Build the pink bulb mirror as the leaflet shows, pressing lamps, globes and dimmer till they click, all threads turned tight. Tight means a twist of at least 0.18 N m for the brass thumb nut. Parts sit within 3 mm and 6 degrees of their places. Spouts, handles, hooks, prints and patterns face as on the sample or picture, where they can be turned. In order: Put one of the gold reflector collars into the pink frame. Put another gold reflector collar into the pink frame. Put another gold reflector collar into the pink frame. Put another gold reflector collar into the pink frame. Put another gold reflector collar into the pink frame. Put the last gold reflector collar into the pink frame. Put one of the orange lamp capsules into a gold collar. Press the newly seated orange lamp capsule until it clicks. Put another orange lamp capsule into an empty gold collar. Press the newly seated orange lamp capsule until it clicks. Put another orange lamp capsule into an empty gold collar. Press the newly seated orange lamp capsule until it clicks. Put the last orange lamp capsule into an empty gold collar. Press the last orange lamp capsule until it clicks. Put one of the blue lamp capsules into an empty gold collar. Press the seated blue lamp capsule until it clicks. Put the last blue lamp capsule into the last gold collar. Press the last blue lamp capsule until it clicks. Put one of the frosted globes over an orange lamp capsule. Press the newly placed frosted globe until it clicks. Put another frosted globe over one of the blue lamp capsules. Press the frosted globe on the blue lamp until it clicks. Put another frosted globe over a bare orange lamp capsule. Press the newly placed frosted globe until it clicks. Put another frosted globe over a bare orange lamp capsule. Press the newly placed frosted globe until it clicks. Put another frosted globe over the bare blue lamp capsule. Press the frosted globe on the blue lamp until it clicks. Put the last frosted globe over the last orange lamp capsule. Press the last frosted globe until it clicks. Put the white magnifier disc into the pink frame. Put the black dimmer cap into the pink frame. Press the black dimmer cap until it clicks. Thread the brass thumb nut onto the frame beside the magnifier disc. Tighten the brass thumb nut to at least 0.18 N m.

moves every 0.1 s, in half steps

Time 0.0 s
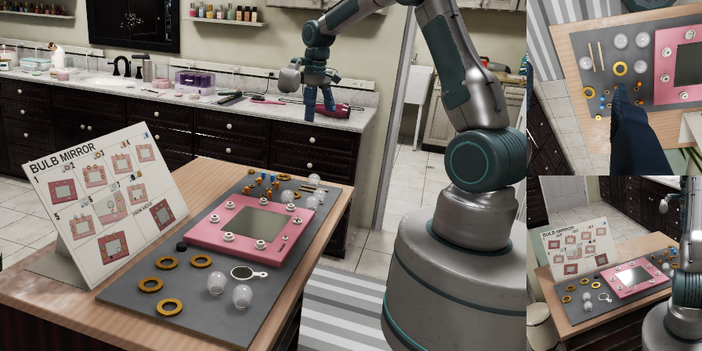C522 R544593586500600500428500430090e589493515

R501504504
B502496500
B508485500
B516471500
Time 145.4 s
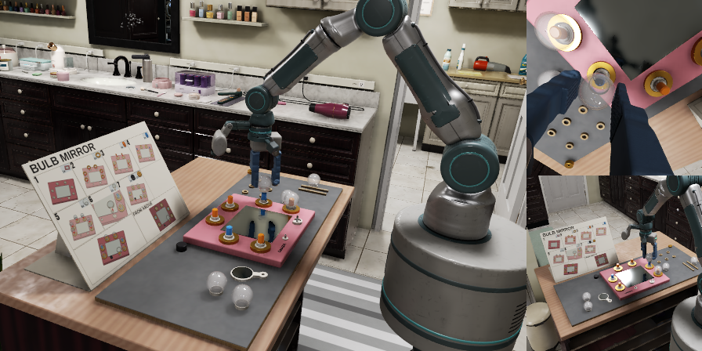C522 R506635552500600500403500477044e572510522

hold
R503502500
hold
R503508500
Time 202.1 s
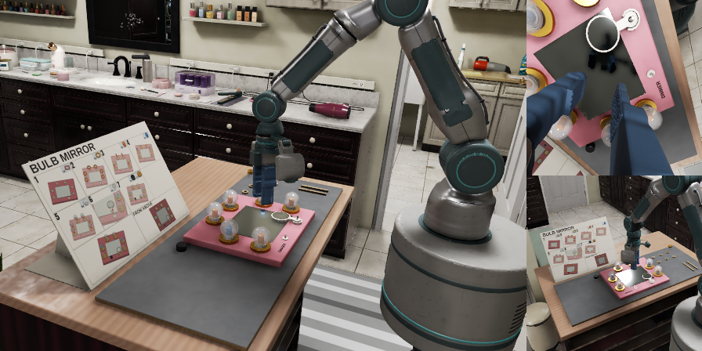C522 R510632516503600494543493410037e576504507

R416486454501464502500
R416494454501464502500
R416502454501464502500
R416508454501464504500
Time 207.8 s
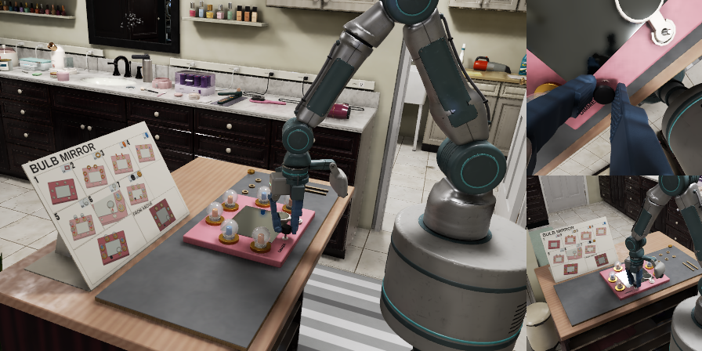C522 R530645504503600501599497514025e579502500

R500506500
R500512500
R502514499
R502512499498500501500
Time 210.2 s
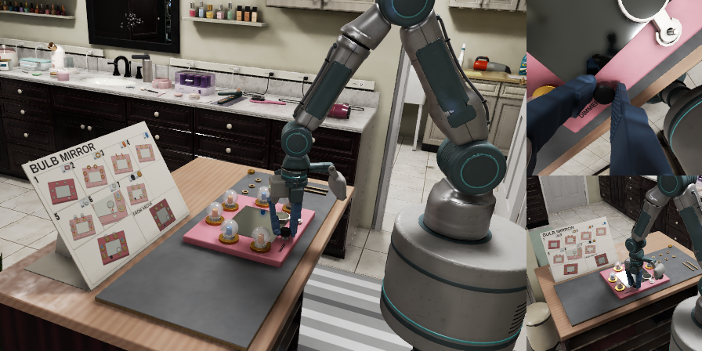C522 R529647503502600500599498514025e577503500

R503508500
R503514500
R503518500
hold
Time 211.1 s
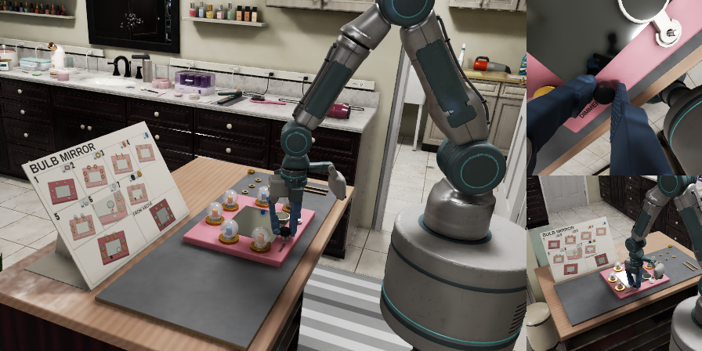C522 R529647504502600500599498514025e577503500

R506504500
R503508500
R502512499
R502516499
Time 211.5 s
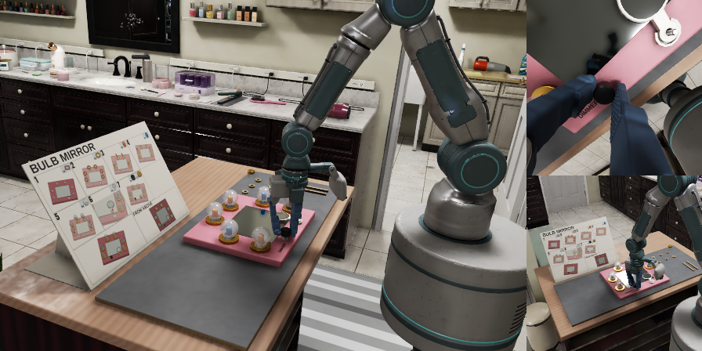C522 R529647504502600500599498514025e577503500

hold
hold
R501500502
hold
R501502502500500500512
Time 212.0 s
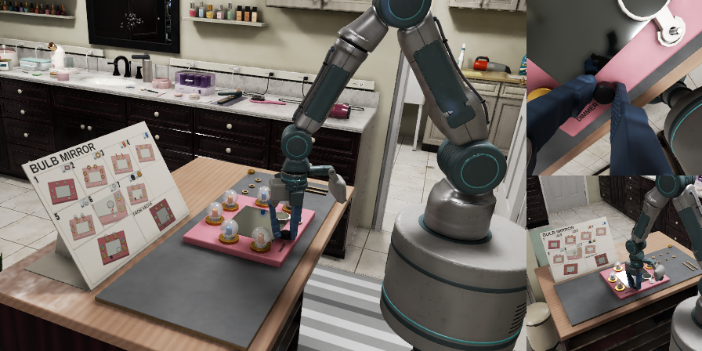C522 R529649504502600500599498514025e575504500

hold
hold
hold
hold
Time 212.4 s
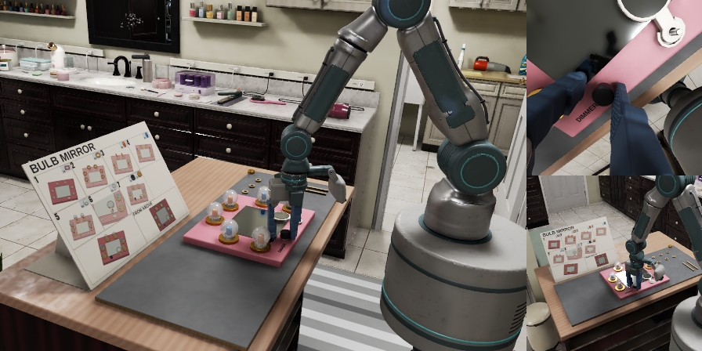C522 R529649504503600500599497514037e575504500

R502500499
hold
hold
hold
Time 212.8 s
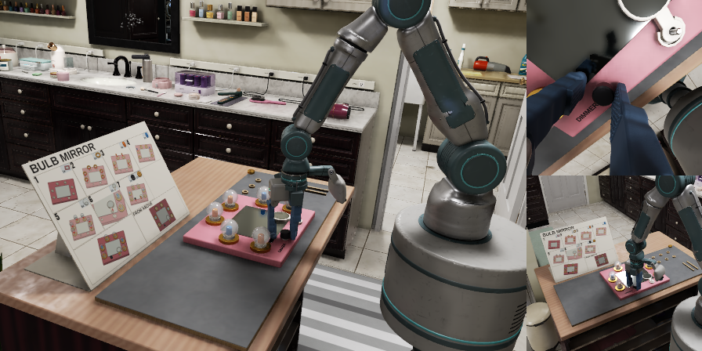C522 R529649504503600500599497514037e575504500

R503500500
R506498500
R506480500500500503500
R503464500500500506500
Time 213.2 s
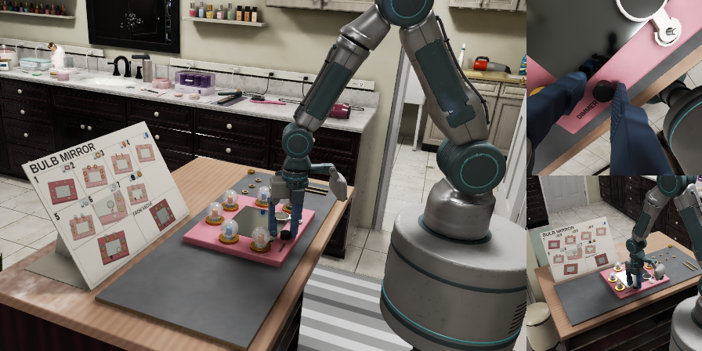C522 R529647504501600500599499514037e577503500

R485470497
R469492492
R472512492
R490522498
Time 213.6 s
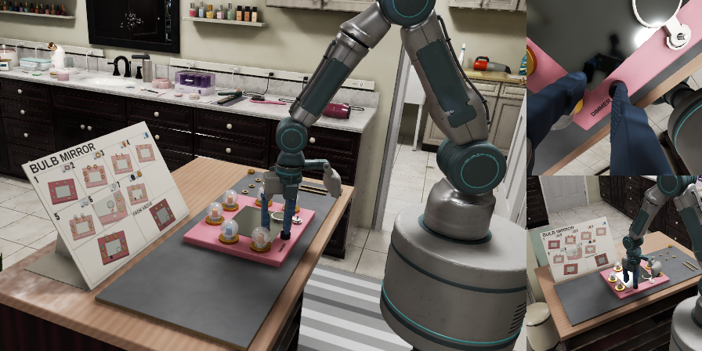C522 R524645503501600500599499514037e577503499

R503528500
R504536502
R504538502
hold
hold
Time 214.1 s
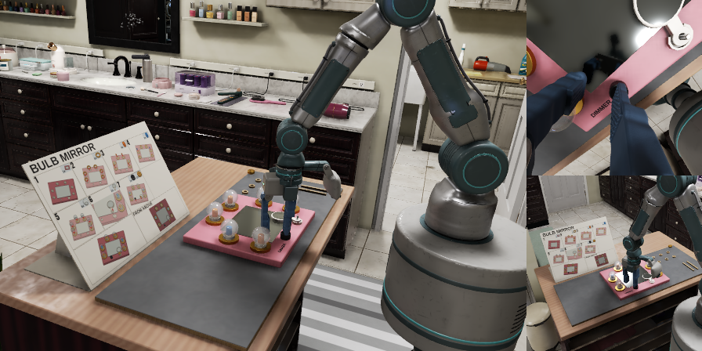C522 R525646503500600500599500514037e576504500

R504520502
R504502502
R503488510
R501474523
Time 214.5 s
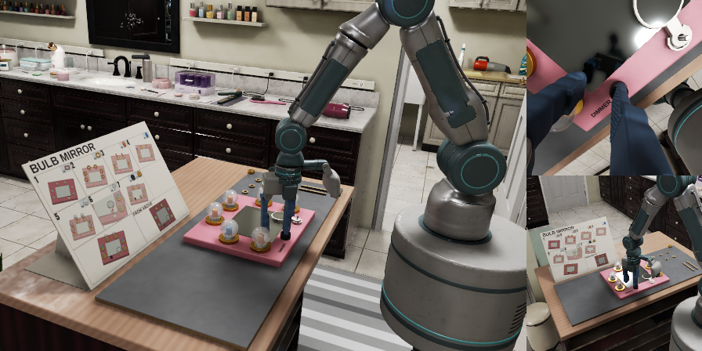C522 R524645503501600500599499514037e577503500

R498460544
R494454563
R491458587
R488468600502500499500
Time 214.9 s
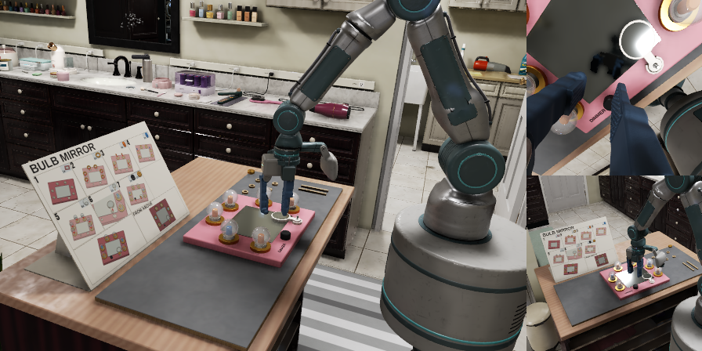C522 R523636516500600499599500514037e582500505

R486476607
R487484608502500499500
R486488610502500499500
R486492610503500497500
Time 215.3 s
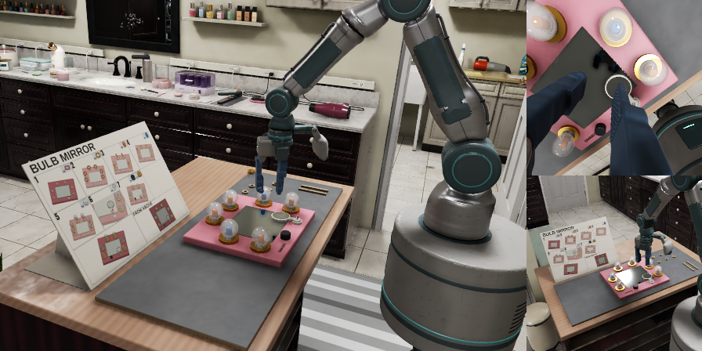C522 R519632538501600499599499514037e582502515

R486494610503500497500
R486496610
R487498611502500499500
R487502611
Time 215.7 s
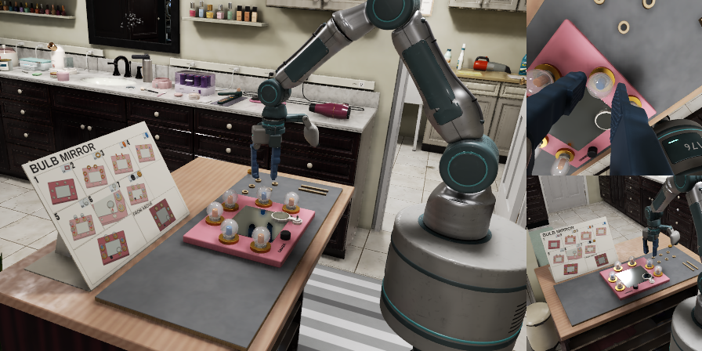C522 R516631561503600499599497514037e578507525

R486504610502500499500
R486506610503500497500
R486508610
R485510608
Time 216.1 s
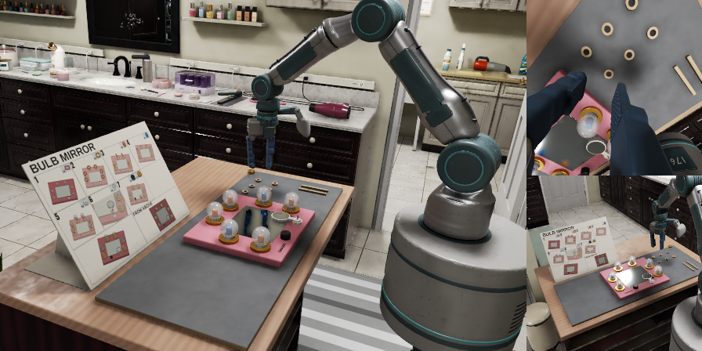C522 R512632584505600500599495514037e573516537

R485510608
R486514607502500499500
R486518607
R486522607
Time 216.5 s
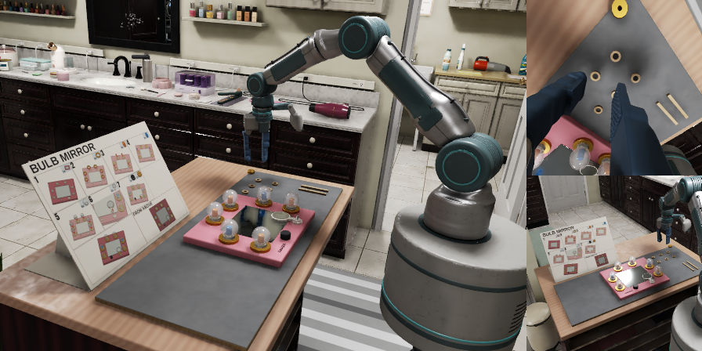C522 R509634606506600500599494515037e569528550

R486528604503500500500
R487532598
R488532579503500497500
R493526556
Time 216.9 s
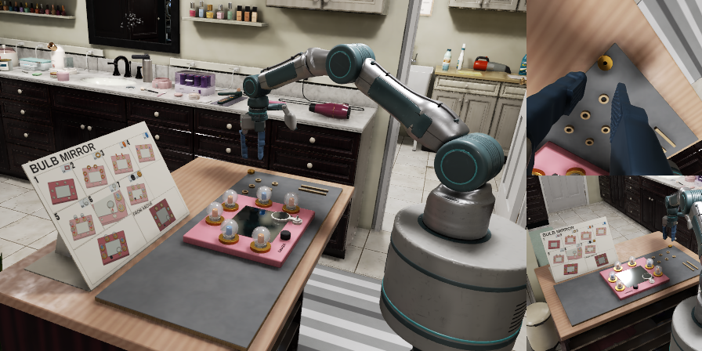C522 R506640627507600500599493515037e565547562

R497516527
hold
R500500497
hold
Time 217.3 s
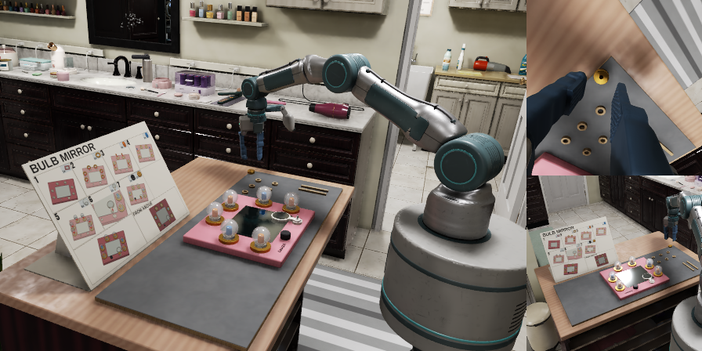C522 R505642630508600501599492515037e564552564

R502504499
R500512497500506500500
R499524496500514500500
R498542494501520502500
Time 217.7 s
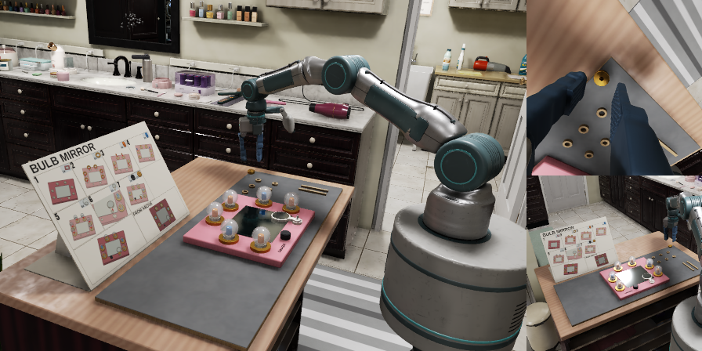C522 R505644630508600500599492510037e564553564

R498554494501522502500
R500554494500518500500
R499544498500514500500
R499530498
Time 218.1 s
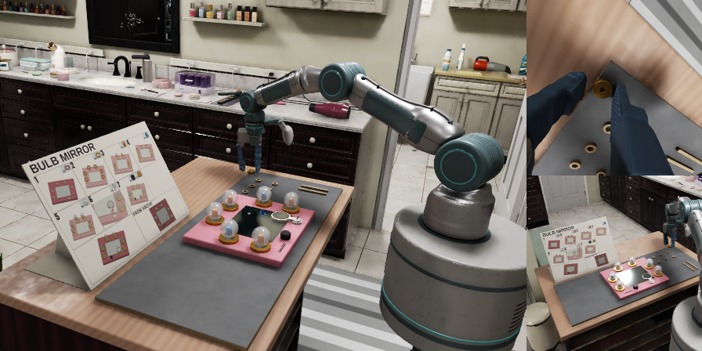C522 R504654630508600500600492497037e562559566

R499516498
hold
R500502497
R500502497500500500482
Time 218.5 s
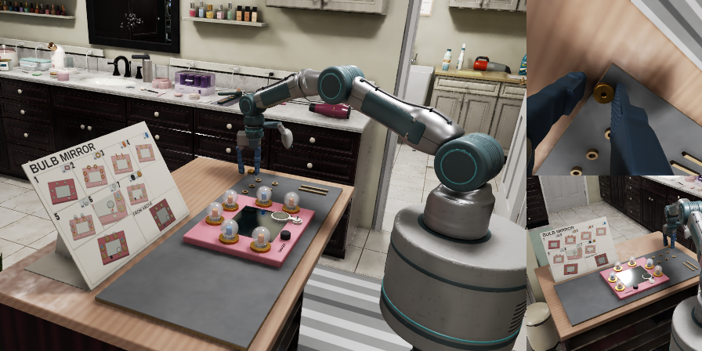C522 R504656630507600500600493496037e562560566

hold
hold
hold
hold
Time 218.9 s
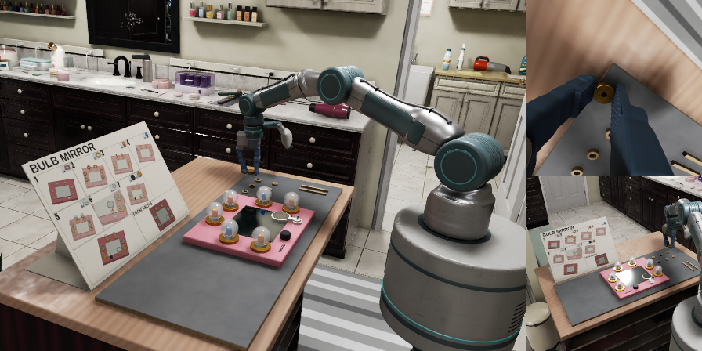C522 R504656630507600500600493496025e562560566

hold
hold
R503500497500500500490
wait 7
R502500496
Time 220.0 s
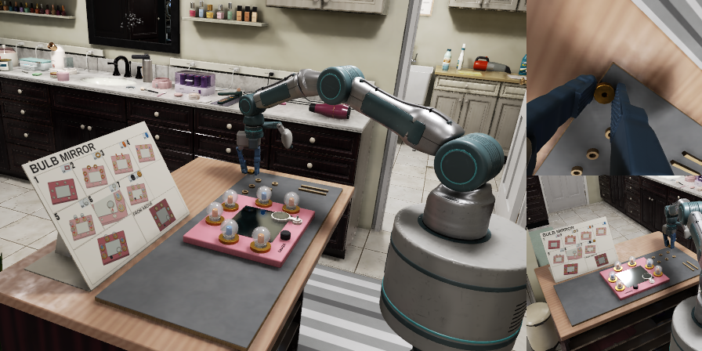C522 R504656630508600500600492496025e562560566

hold
hold
hold
R502478499
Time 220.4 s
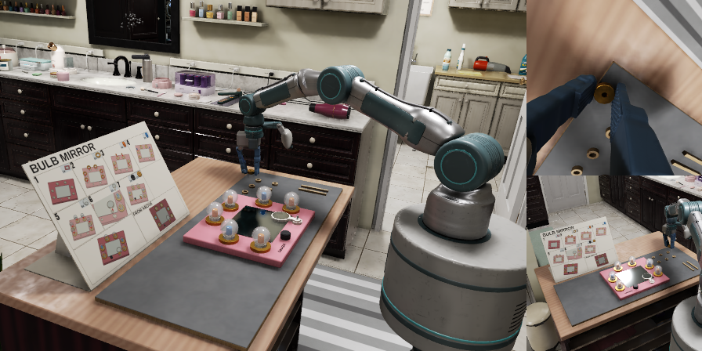C522 R504656630508600500600492496025e562560566

R503452497
R507422489501498502500
R509406477500494500500
R515404459500486500500
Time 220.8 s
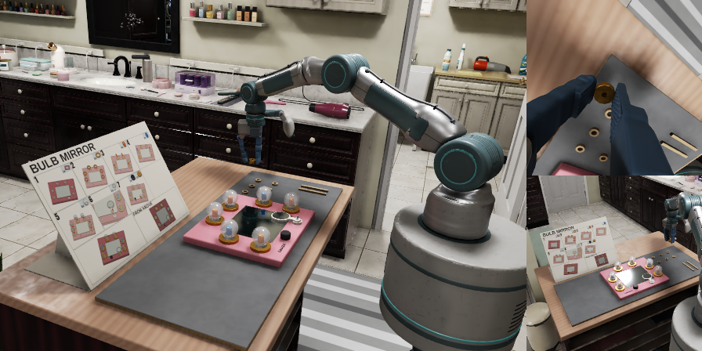C522 R504642628507600500600493498025e564550563

R520416441499478498500
R527432421499472498500
R531446410499468498500
R533458403500466500500
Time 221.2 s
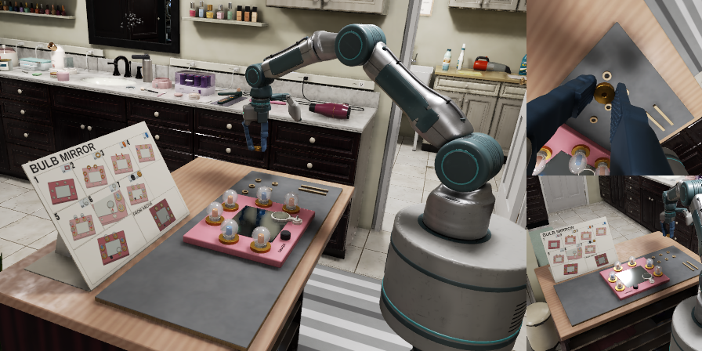C522 R509627613507600502598493517025e570529552

R533464400500466500500
R533472398499464498500
R535478396499464498500
R536484395499462498500
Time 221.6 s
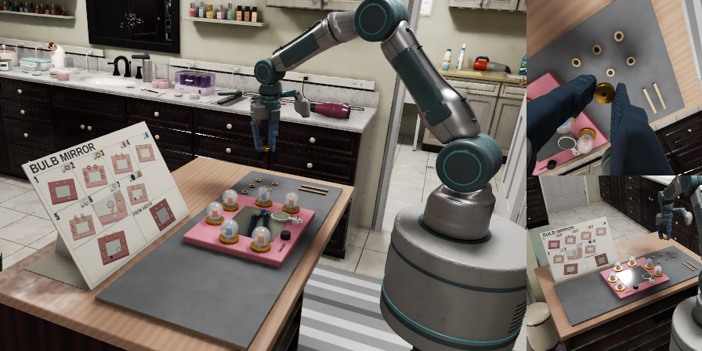C522 R516621592506600504591493541025e578513538

R536488395497462500500
R535494393497462500500
R535500393499464498500
R535504393500464500500
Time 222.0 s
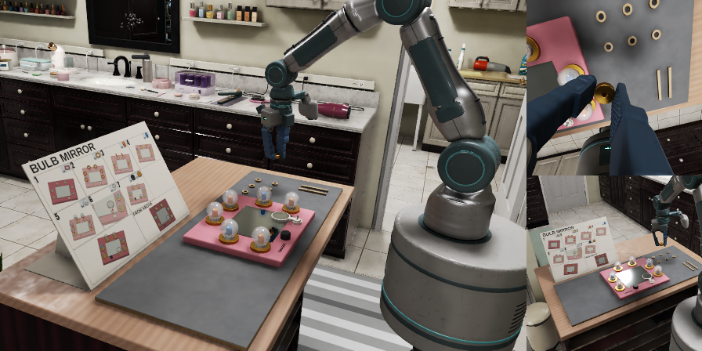C522 R523619570505600505576493564025e586502525

R535510396500464500500
R535518396497462500500
R535528399497464500500
R533538403497466500500
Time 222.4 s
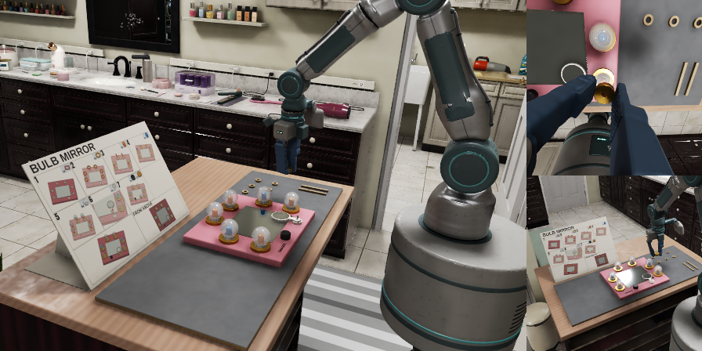C522 R530623549504600506557493582025e592497514

R531550407500468500500
R526566420500472500500
R522578436498478501500
R515574459498484501500
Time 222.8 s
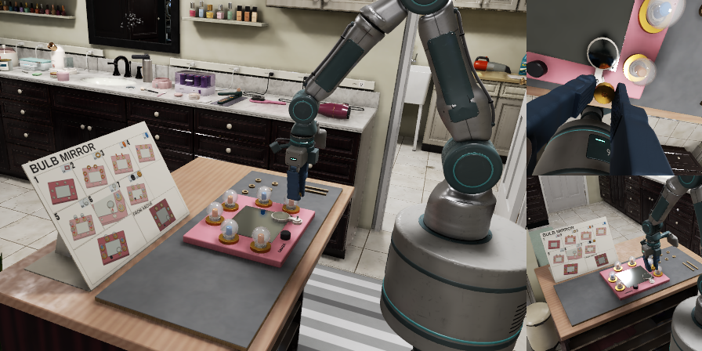C522 R535635532503600507539492592025e589497510

R509558477498492501500
R507532489
hold
R503500500500500500500
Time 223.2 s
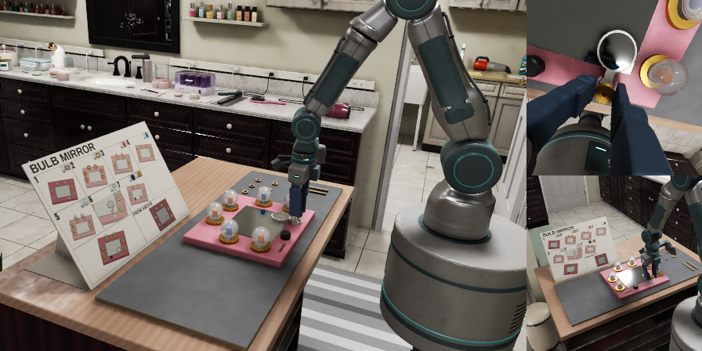C522 R537643529502600507535493593025e584500510

hold
hold
hold
hold
R504502502
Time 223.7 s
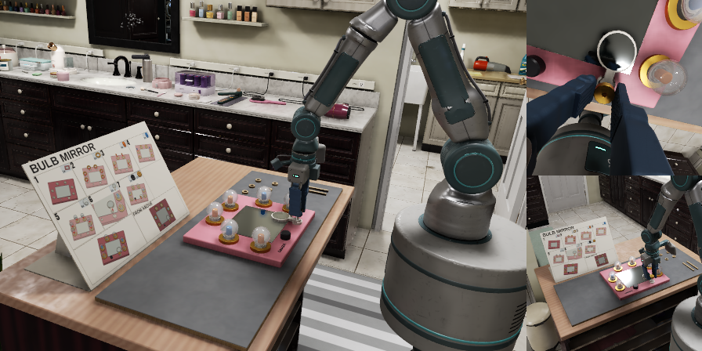C522 R536643529502600507535493593025e584500510

hold
hold
hold
R501504502
R501508502
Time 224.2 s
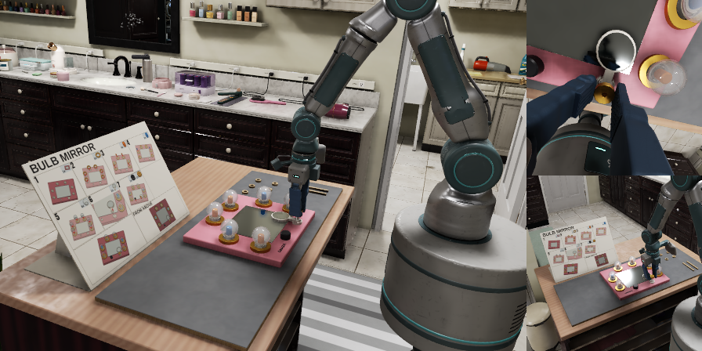C522 R536644529502600507535493593025e584500510

R501512502
R503512500
R503514500
R503516500
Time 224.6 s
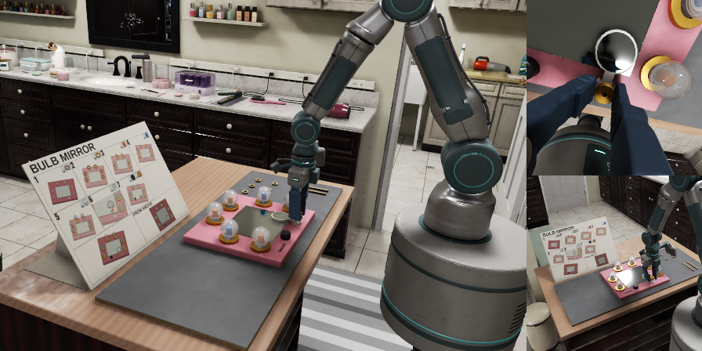C522 R536646529502600507535493593025e582501511

R503514500
hold
hold
R504502499500522500500
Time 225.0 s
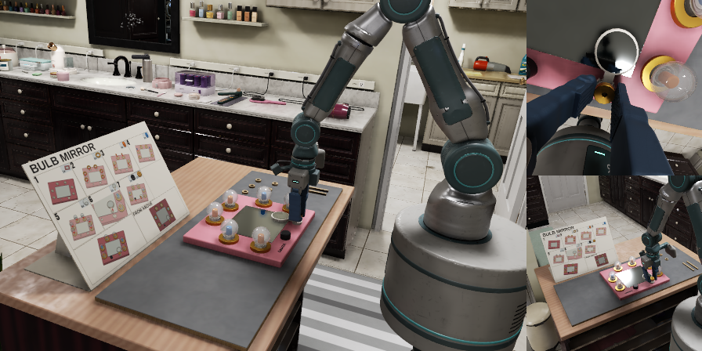C522 R537647529503600507536493593025e581502511

R507502499498550501500
R509502495498582501500
R512502492498602501500
R509504489498614501500
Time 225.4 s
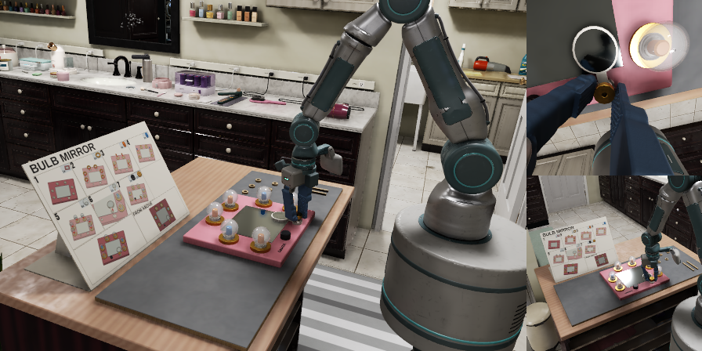C522 R538647528506600504583493555025e580502511

R508504488498616501500
R504504486498618501500
R501504486498618501500
R498504486498618501500
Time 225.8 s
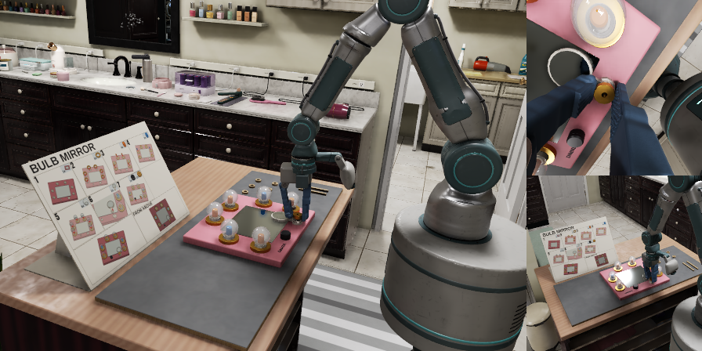C522 R539647525508600498597492475025e580502512

R497502487498616501500
R492502488500616503500
R491502489500616503500
R489502491500616503500
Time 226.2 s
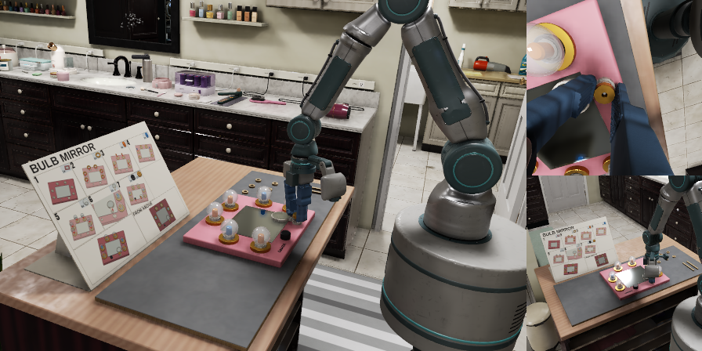C522 R537647523504600494546492412025e580502512

R488502495500616503500
R487502498500616503500
R487502500500616503500
R487502503500616503500
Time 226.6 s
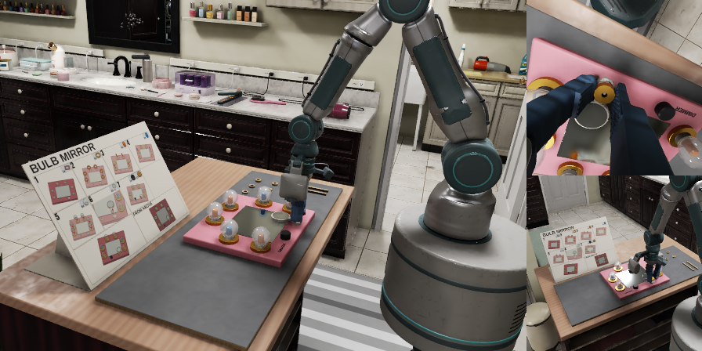C522 R534647523498600493465493407025e581502513

R488502505501616502500
R489502509501616502500
R492502509501616502500
R495502512501616502500
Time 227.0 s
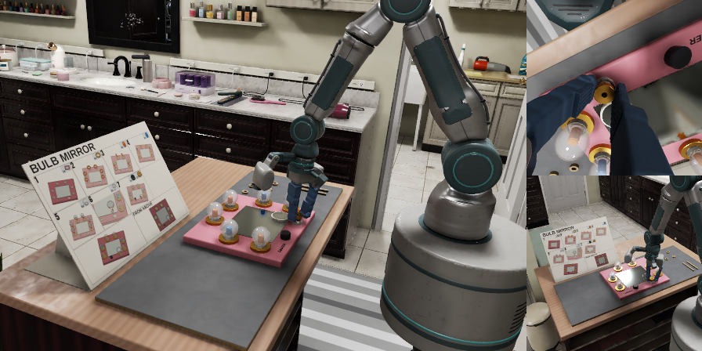C522 R532647525494600497407493464025e581502512

R496502514500616500500
R500502513500616500500
R503502513501616502500
R506502513500616500500
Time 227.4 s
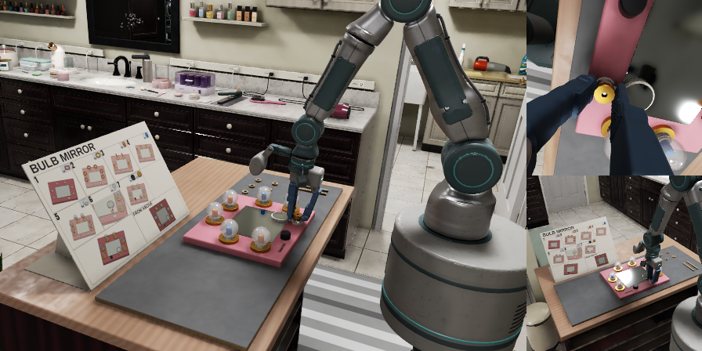C522 R532647528493600503411493544025e581502512

R508502512500616500500
R511502509500616500500
R512502508500612500500
R512502505500594500500
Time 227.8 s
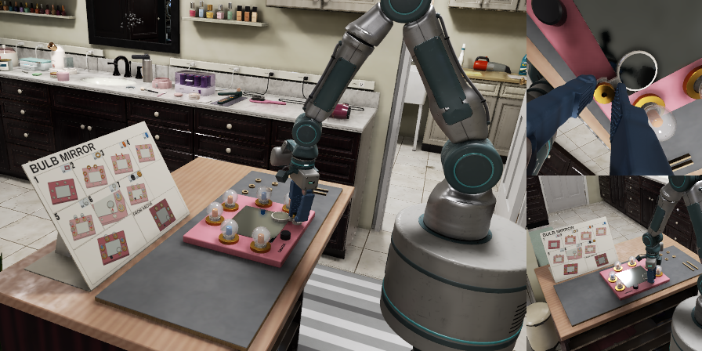C522 R534647529497600506463493592025e581502511

R510502502500568500500
R506502500500538500500
hold
hold
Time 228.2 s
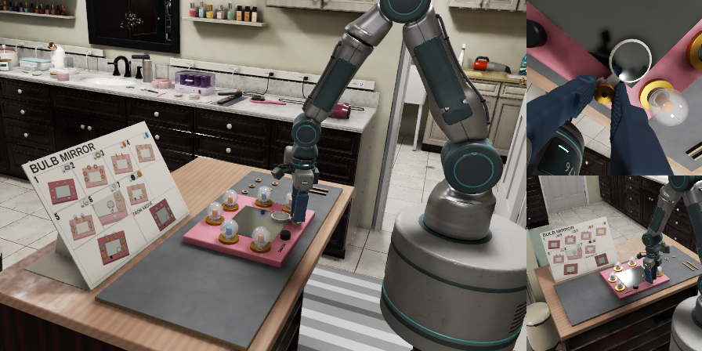C522 R535647529499600507494493600025e581502511

hold
R501502502500498500511
hold
hold
hold
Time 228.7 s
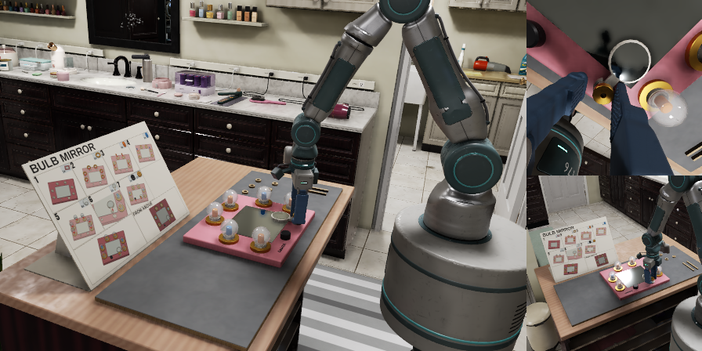C522 R535647530500600507494493600036e581502511

R502500499500488500500
R498496501500466500500
R494496500501436502500
R492496497501408502500
